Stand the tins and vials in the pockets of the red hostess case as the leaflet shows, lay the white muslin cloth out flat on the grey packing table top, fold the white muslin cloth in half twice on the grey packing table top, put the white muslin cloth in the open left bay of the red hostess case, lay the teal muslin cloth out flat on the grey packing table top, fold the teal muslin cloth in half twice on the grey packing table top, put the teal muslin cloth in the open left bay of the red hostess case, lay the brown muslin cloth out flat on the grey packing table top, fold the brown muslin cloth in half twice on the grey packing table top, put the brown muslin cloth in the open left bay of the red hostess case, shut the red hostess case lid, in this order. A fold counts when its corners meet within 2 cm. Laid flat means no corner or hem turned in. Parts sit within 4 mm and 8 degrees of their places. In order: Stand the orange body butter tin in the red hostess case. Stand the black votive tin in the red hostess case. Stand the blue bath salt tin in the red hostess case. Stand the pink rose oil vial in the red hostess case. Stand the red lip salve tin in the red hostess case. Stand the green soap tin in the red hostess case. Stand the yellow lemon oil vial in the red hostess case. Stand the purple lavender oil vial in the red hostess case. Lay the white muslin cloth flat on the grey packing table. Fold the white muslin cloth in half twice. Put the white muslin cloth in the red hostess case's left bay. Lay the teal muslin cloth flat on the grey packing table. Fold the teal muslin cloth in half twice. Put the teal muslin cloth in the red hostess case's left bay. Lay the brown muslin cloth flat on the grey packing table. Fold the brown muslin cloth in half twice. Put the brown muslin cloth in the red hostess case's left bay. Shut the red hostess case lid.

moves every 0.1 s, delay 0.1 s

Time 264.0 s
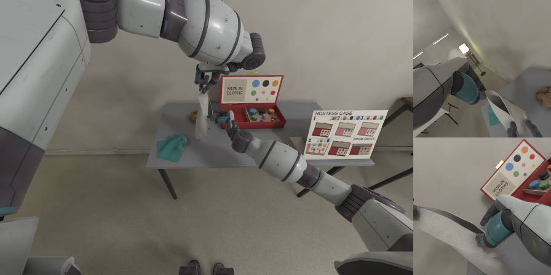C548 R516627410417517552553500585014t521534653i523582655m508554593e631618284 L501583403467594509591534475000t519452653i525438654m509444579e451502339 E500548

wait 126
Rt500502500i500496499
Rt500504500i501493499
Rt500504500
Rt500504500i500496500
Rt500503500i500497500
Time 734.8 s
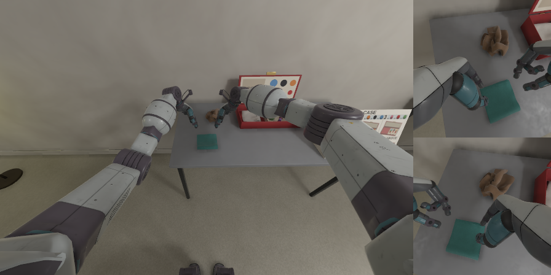C548 R524660424455573449500557582013t522534653i523582655m509554592e603574333 L489660425545573449499443418014t521466653i523418655m509445593e437615320 E500548

R509495487507500500500e530494487 L503499496505511502500t500511500i499489500
R511495484509500500500 L505499494506514502500t500508500i499492500
R512496481510500500500 L505499493507516502500t500505500
R512496480510500500500 L505499493508516502500
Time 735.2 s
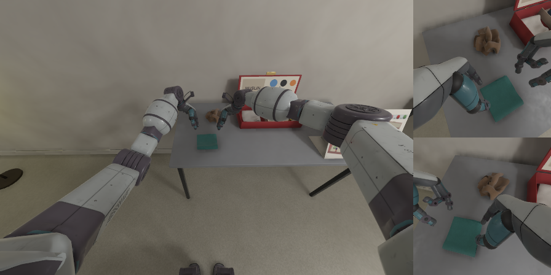C548 R528658418456580459500546589020t521530653i523586655m509555592e615571328 L490659423532579448485450415033t521479653i522405655m509445593e436615320 E500548

R511495480510500500500 L504499494508516501500
R511497480510500500500 L505499494507517501500
R511498479509500500500 L505499494507517501500
R511498480509500500500e526495480 L506499494507516500500
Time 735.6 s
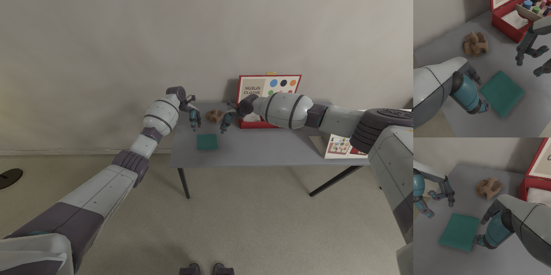C548 R532657411456585470501533594020t521530653i523586655m509555592e629569319 L491659420519585451467459415035t521480653i521404655m509445593e434616319 E500548

R510498480510499500500e524496480 L505499494507516500500
R509498479510499500500e523499479 L505499494507517500500
R509499479510500500500e522503478 L505499493507517499500
R509499479510500501500 L505500494506517499500
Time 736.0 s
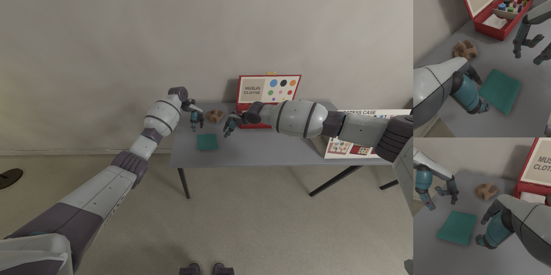C548 R537656402457589484500517598020t521530653i523586655m509555592e640568310 L493659418506591458444468423035t521480653i521404655m509445593e433617318 E500548

R509500479509500501500 L505499495506517499500
R508500479509500500500 L506498495506517499500
R507501479510500500500 L505500494506517499500
R507501479510499501500 L506500494505517499500
